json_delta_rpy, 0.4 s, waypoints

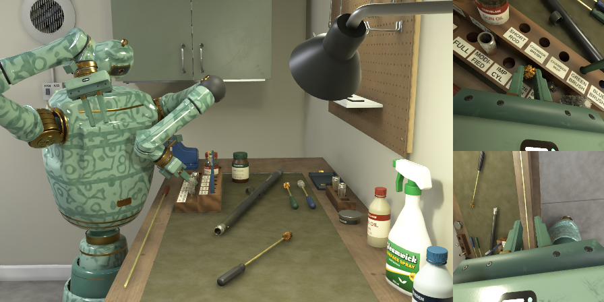R 427 -246 1222, 37 0 -93, -61 -76 -24, 24. L 353 142 962, 27 67 -70, 93 -36 1, 19. Base. Camera 1545 -929 1397, -68 71 -20, 72 69 -1

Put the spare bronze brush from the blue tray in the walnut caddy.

{"right": {"position": {"x": 0.0, "y": 0.3, "z": 0.5}, "rotation": {"roll": 0.0, "pitch": -0.2, "yaw": 0.0}}, "left": {"position": {"x": -0.2, "y": -0.2, "z": -4.7}, "rotation": {"roll": 0.0, "pitch": -0.1, "yaw": 0.0}, "grip": 0.28}, "base": {"forward": -0.2, "left": -0.5, "turn_left": 0.0}}
